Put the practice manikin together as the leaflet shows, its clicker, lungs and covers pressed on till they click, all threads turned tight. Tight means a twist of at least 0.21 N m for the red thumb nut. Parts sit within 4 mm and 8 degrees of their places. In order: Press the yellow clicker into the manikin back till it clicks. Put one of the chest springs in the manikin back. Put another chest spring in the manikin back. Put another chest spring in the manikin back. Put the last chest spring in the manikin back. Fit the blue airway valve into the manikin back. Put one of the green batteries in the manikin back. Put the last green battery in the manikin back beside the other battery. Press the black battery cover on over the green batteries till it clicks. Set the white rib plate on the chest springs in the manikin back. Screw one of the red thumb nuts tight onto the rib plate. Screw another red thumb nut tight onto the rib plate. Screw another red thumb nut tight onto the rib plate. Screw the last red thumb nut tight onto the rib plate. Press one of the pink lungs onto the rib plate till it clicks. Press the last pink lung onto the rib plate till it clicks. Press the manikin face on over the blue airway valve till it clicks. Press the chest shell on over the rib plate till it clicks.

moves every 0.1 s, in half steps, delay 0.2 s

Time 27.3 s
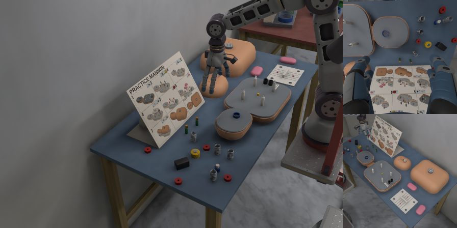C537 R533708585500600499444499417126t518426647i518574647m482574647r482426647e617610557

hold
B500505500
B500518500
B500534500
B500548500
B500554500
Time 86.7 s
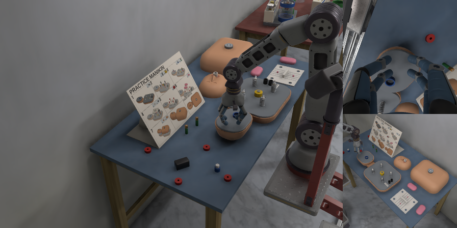C537 R548748566501600501400501500034t518475646i518525647m482525647r482475647e613624532

R450514399
R450518399
R452526401498500502500
R456538411
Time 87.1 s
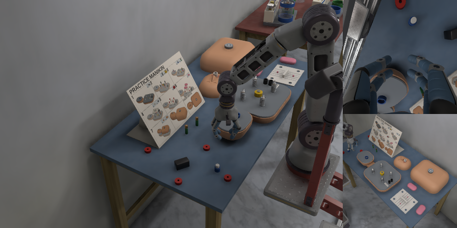C537 R539750545501600501400501500034t518475646i518525647m482525647r482475647e609624530

R462548422
R472550449
R485544474
R495526493
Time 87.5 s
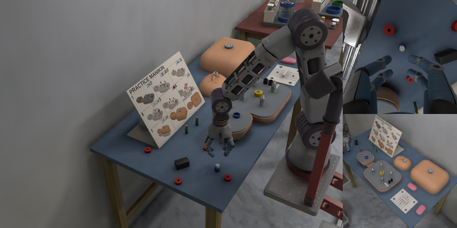C537 R531758528501600501400501500034t518475646i518525647m482525647r482475647e598626527

hold
hold
hold
hold
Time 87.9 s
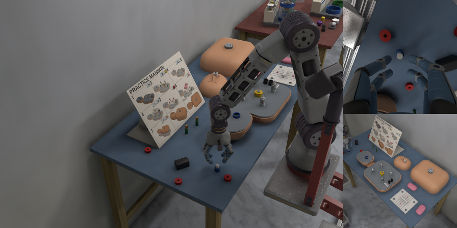C537 R530763526500600500400500501034t518475646i518525647m482525647r482475647e592628526

R500516502
R500530502
R500532502
R500522500
R500514500
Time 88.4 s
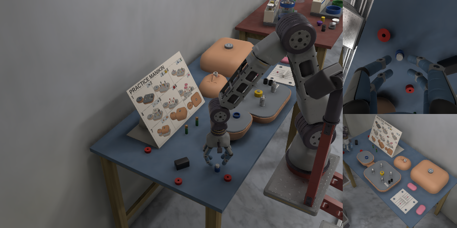C537 R530767526500600500400500501034t518475646i518525647m482525647r482475647e589629527

hold
hold
R500500500
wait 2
R500502500t500503500i500496500m500496500r500504500
Rt500507500i500493500m500493500r500507500
R500502500t500509500i500490500m500490500r500510500
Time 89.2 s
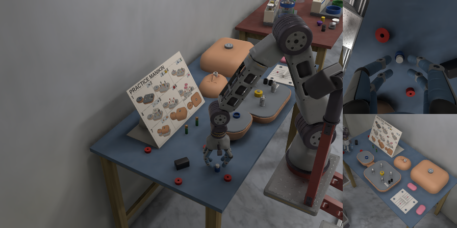C537 R530769526500600500400500501034t518475646i518525647m482525647r482475647e587630527

Rt500511500i500489500m500488500r500511500
Rt500502500i500496499m500496499r500504499
Rt500508497i500488495m500488495r500512495
Rt500514493i500479490m500480490r500520490
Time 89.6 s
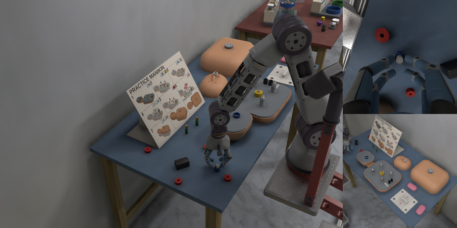C537 R530770526500600500400500501016t518484646i518516647m482516647r482484647e586630527

Rt500519491i500475488m500476488r500524488
Rt500517492m500483491r500517491
Rt500516493m500484492r500516492
hold
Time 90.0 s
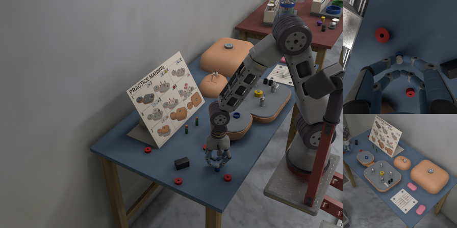C537 R530770526500600500400500501010t518487645i518513645m482505643r482494643e586630527

hold
R500492500
R500482500
R500464500
R501450504
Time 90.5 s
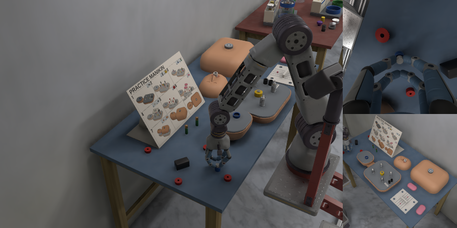C537 R530769526500600500400500501010t518487645i518513646m482505643r482495643e587630527

R512438527
R525436555
R534444577
R538456588
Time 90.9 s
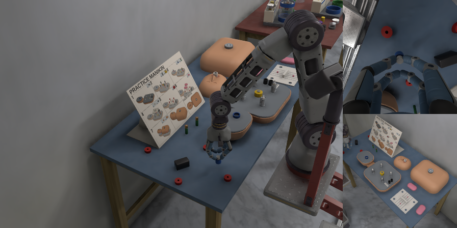C537 R531758530500600500400500500010t518488645i518513646m482505643r482495643e595627527

R541464595
R543468595
R543472595
R541474595
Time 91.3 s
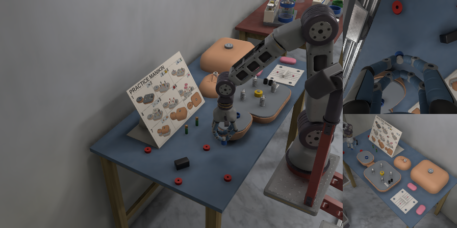C537 R539749548500600499400500500010t518488645i518513646m482505643r482495643e608624530

R540474597
R540476597
R542478597
R542482599
